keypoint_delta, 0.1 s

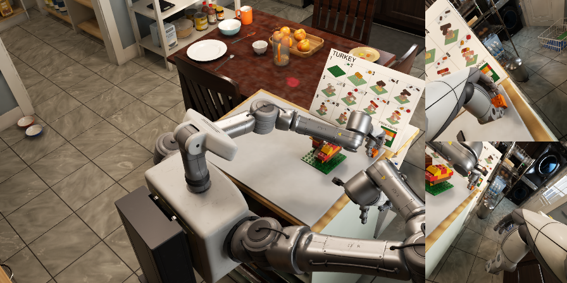R 374 1135 866, 0 100 0, 80 0 60, 74, tips 11 6 134, 25 96 135, 7 96 135, -11 43 71. L 494 1258 1254, -1 100 0, -76 0 -66, 26, tips 15 -29 134, 25 -71 135, 8 -71 135, -11 -43 65. Base. Camera 1291, -8 67 74, 99 11 0

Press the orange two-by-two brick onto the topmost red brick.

R500500500497500497504500503t500500500i500500500m500499500r500500500 L500494500511501509489500489t503471490i498516495m499514495r500499498 B500500500
